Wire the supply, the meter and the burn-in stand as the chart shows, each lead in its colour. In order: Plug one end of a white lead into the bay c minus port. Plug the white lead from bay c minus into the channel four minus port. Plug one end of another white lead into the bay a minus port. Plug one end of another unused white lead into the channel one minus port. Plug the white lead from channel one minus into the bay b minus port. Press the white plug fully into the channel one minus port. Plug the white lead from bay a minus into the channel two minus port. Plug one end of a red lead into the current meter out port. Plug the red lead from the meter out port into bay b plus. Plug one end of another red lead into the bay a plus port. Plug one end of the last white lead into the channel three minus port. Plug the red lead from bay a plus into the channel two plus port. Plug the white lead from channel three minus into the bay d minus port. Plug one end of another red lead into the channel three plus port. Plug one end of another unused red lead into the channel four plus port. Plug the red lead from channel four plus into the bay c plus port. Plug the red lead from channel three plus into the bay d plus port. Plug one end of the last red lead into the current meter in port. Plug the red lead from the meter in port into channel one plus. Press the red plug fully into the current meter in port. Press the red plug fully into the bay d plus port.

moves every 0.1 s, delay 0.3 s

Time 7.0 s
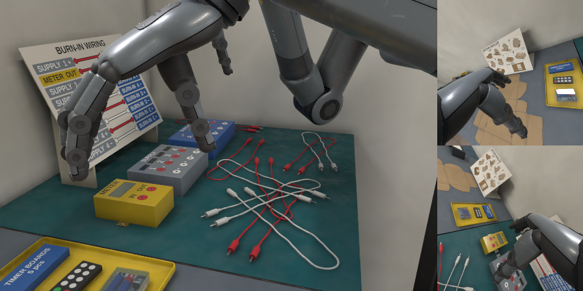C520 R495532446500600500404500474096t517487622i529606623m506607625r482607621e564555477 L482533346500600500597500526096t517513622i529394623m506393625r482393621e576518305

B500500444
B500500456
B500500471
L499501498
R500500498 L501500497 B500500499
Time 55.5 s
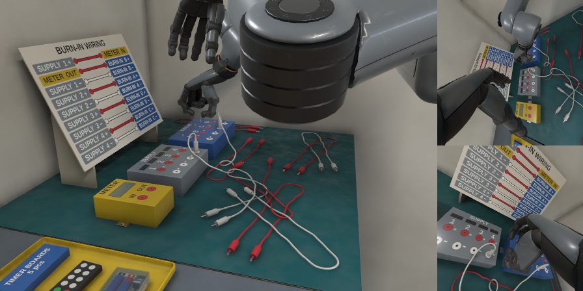C520 R492572494495600502415495552007t517529607i525563609m506544575r487540567e579500541 L495523434484598486538493408096t517513622i529394623m506393625r482393621e520511337

R504511480484511500500e497507497
R505512475480514499500e497508497
R506514470476517498500e498511497
R506514467472521497500e497511496
R507514464470525495500e496512495
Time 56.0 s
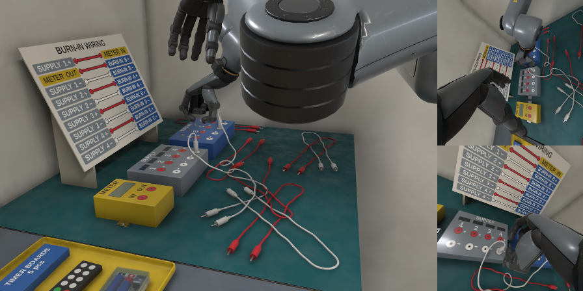C520 R493576486494598482423507563007t517529607i525563609m506544575r487540567e578504540 L495523434484598486538493408096t517513622i529394623m506393625r482393621e520511337

R508512462468529492500e497514495
R508511461467532490500e498517494
R507510461466535487500e498518493
R507508462466538484500e498519492
R507507464466540481500e499519492
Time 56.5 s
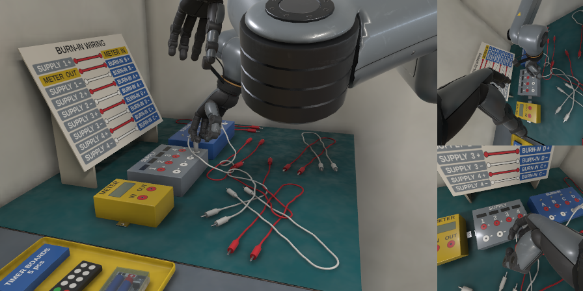C520 R497582465484577438460552575007t517529607i525563609m506544575r487540567e576511537 L495523434484598486538493408096t517513622i529394623m506393625r482393621e520511337

R506506467468540478500e499518492
R506506469469540475500e499518491
R506506471470540473500e501519491
R506505473472539472500e502518491
R506505475474537470500e501517490
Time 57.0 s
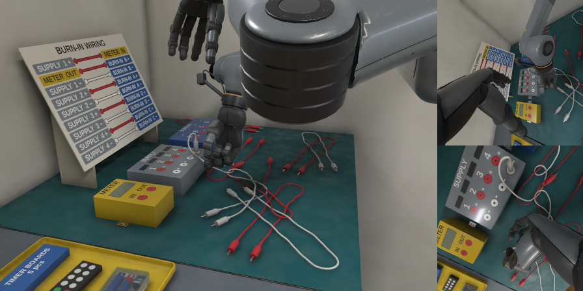C520 R500585445451544425531589532007t517529607i525563609m506544575r487540567e575521532 L495523434484598486538493408096t517513622i529394623m506393625r482393621e520511337

R507505477476534469500e501516490
R506503480479531471500e502515491
R505503482481528472500e503514492
R504502484483524474500e502512492
R504502486485520477500e502510493
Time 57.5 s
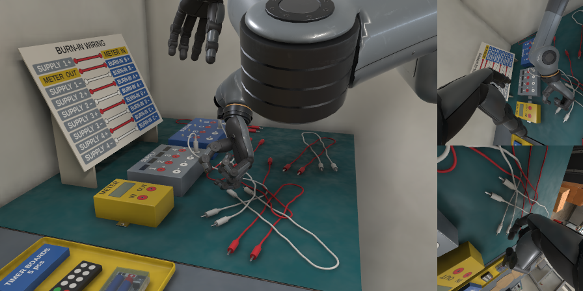C520 R502587431430548447571555456007t517529607i525563609m506544575r487540567e576530527 L495523434484598486538493408096t517513622i529394623m506393625r482393621e520511337

R503501489488517481500
R503501492491513485500
R502500493493508489500
R501500496496505494500
hold
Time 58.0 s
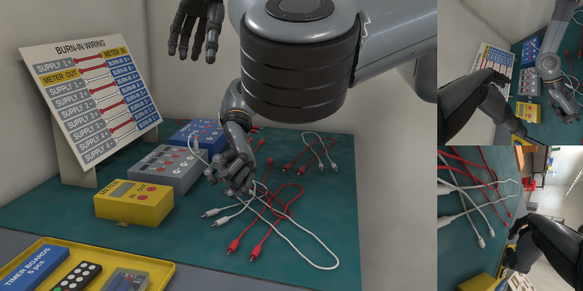C520 R505589424436566460559508420007t517529607i525563609m506544575r487540567e577535524 L495523434484598486538493408096t517513622i529394623m506393625r482393621e520511337

hold
R500500500500500500500
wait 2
R501507499500499500500
R503516498500498500500
R505525497500498500500
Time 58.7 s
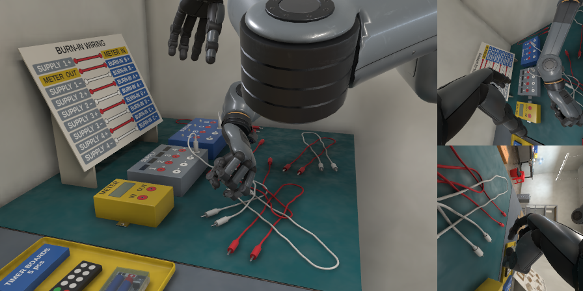C520 R505589423439569461554500416007t517529607i525563609m506544575r487540567e577536523 L495523434484598486538493408096t517513622i529394623m506393625r482393621e520511337

R505529497500498500500
R504526498500498500500
R502519499
R500512499
R500507500
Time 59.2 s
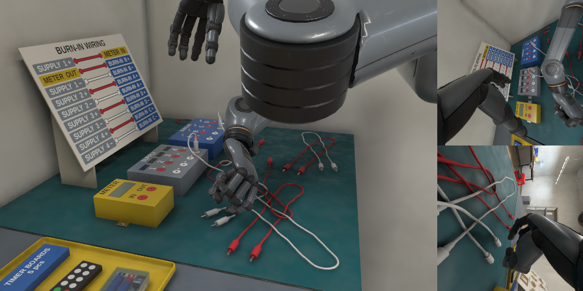C520 R507600421441569458557499418007t517529607i525563609m506544575r487540567e579542518 L495523434484598486538493408096t517513622i529394623m506393625r482393621e520511337

R500503500
hold
hold
hold
R500504501t500504500i500495500
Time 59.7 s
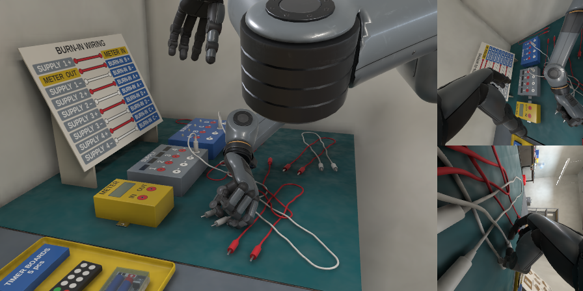C520 R507604421441569458557500418007t517529607i525563609m506544575r487540567e580544517 L495523434484598486538493408096t517513622i529394623m506393625r482393621e520511337

R500507501
hold
Rt501503500i500496500
Rt501497500i500496500
R498506503i500496500
R499501503i499496501
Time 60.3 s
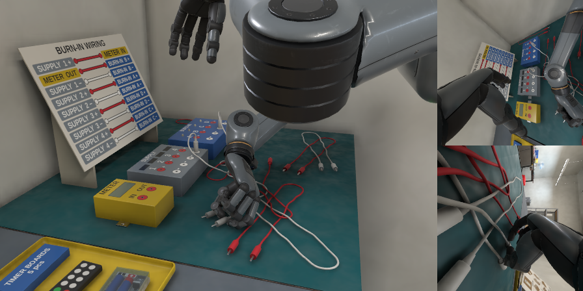C520 R508604420441569458557499418002t517533607i525560608m506544575r487540567e580544516 L496523434484598486538493408096t517513622i529394623m506393625r482393621e520511337

R499494503i500496501
R499488501i499495500
R500485500t500502500i500499499
R500490500t501508498i500495497m500500499r500500498
Rt500505500i500498500m500500501r500500501
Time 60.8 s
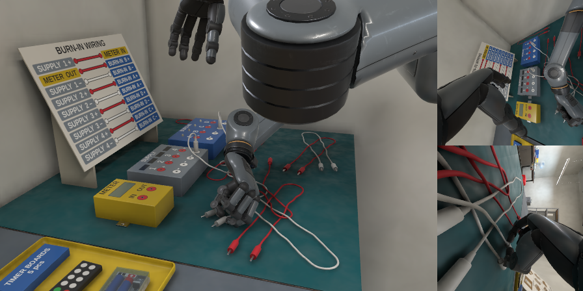C520 R507603421441569458557499418003t518530607i525554609m506544575r487540567e579543518 L495523434484598486538493408096t517513622i529394623m506393625r482393621e520511337

Rt500505500m500500501r500500501
Rt499504501r500500501
hold
Rt500504500
Rt500496500i501508500
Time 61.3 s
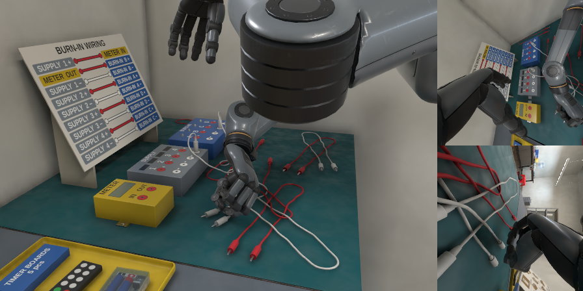C520 R507600421441569458557500418000t518536607i524551608m506544575r487540567e579541519 L495523434484598486538493408096t517513622i529394623m506393625r482393621e520511337

R501499500t500491500i501512500
R500498500
R500498500
R500498500
R500496500
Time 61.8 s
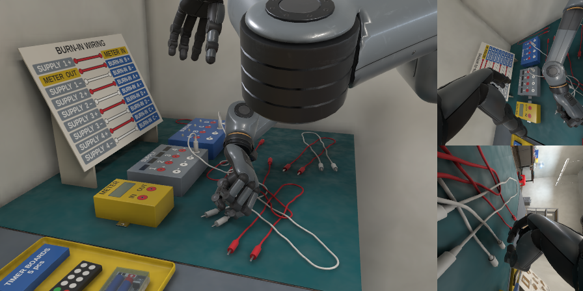C520 R507600421441569458557499418002t517533608i525560609m506544575r487540567e579541519 L495523434484598486538493408096t517513622i529394623m506393625r482393621e520511337

R500492500
R500485500
R501481500
R501481499
R500486499
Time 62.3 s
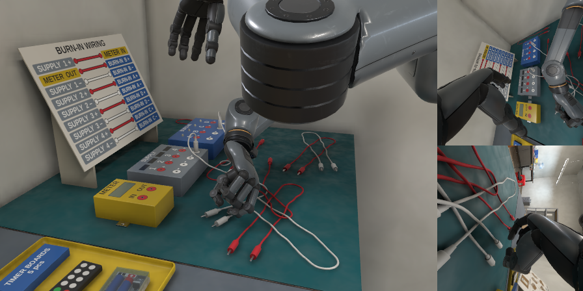C520 R507597421441569458557499418007t517530608i525563609m506544575r487540567e578539521 L495523434484598486538493408096t517513622i529394623m506393625r482393621e520511337

R500491500
R500497500
hold
hold
hold
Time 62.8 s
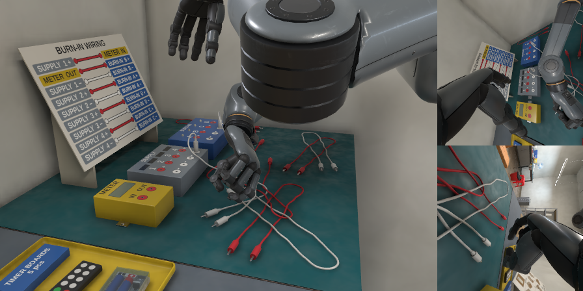C520 R507589421441569458557500418007t517530608i525563609m506544575r487540567e577536523 L495523434484598486538493408096t517513622i529394623m506393625r482393621e520511337

R500508500500499500500
R500517500500497500500
R499526500500495500500
R498529500500494500500
R500525500
R500517500
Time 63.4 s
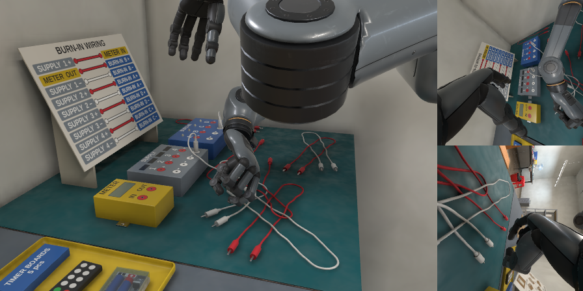C520 R507594421442569456560500420007t517530608i525563609m506544575r487540567e577540520 L495523434484598486538493408096t517513622i529394623m506393625r482393621e520511337

R500511500
R500506500
R500503500
hold
hold
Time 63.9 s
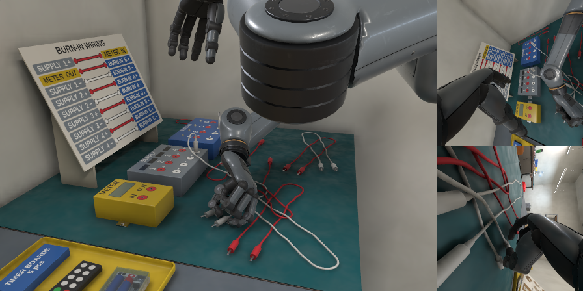C520 R507604420444569454563499423007t517530608i525563609m506544575r487540567e578544515 L495523434484598486538493408096t517513622i529394623m506393625r482393621e520511337

hold
R500504501t500506500i499496501
R500505501
R500506501i500496501
Rt501498500i500495500
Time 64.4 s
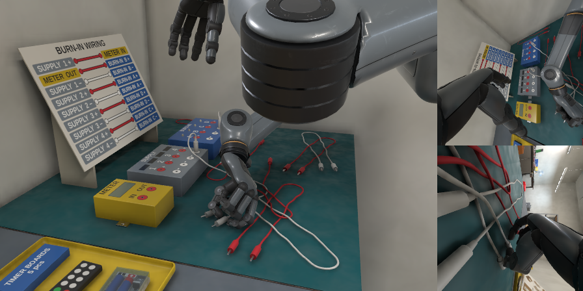C520 R507605420444569454563499423007t517530608i525562608m506544575r487540567e578544515 L495523434484598486538493408096t517513622i529394623m506393625r482393621e520511337

Ri500495500
R498506503501500501500
Rt500499500i499495500
hold
Ri500495500
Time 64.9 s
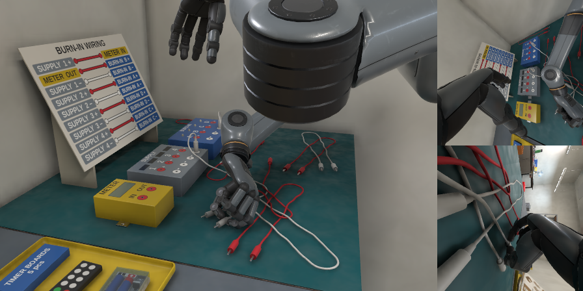C520 R508605420445569453563499423002t517532608i525557609m506544575r487540567e578544515 L495523434484598486538493408096t517513622i529394623m506393625r482393621e520511337

Rt501505499i500498499m500500499r500500499
Rt501511496i499494496m500500497r500500497
Rt502516493i499489493
Rt502515492i499487492m500500497r500500497
Rt503516492i499486492m500500497r500500497
